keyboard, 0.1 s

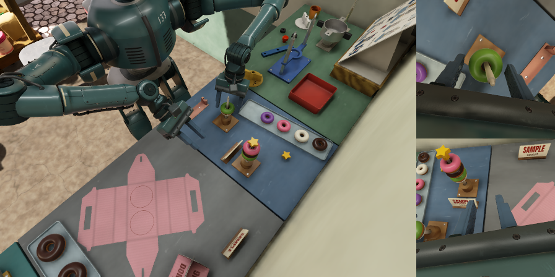R -33 629 359, 68 64 -36, -47 0 -88, 34. L 73 708 551, -10 96 -26, -94 -1 35, 69. Base. Camera 1627, 0 86 50, 100 0 0

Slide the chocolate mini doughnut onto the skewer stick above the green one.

-
